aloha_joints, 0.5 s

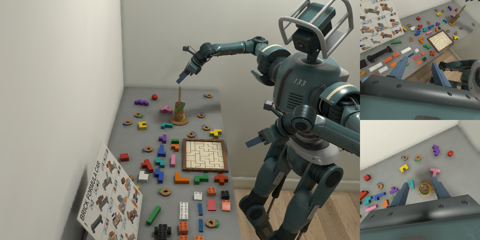R joints 103 120 -101 123 -121 65 46, 318 -584 251, 49 -37 -79, -60 -80 0, 59. L joints 87 78 -65 114 -58 72 -32, 418 235 394, 24 -66 -71, -94 -34 0, 62. Torso joints 437. Base. Camera 1148 1181 1135, -37 -78 -50, -91 41 3
[1.512, 1.356, -1.133, 1.988, -1.010, 1.251, -0.564, 0.56, 1.793, 2.099, -1.761, 2.154, -2.116, 1.138, 0.796, 0.54, 0.437, 0.000, 0.000, 0.000]

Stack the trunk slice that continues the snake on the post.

[1.513, 1.355, -1.133, 1.987, -1.011, 1.252, -0.563, 0.56, 1.829, 2.065, -1.785, 2.148, -2.090, 1.139, 0.740, 0.59, 0.437, 0.000, 0.000, 0.000]
